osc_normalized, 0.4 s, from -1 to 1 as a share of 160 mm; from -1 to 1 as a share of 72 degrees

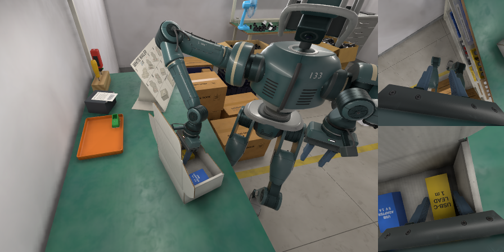R 404 -308 20, 28 -19 -94, -58 -82 -1, 58. L 341 124 184, -1 0 -100, 0 -100 0, 40. Base. Camera 846 -71 632, -68 -32 -66, -45 89 3

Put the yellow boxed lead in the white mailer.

[-0.008, 0.006, 0.319, 0.000, 0.000, 0.000, -0.05, 0.000, 0.000, 0.000, 0.000, 0.000, 0.000, 0.27, 0.000, 0.000, 0.000]
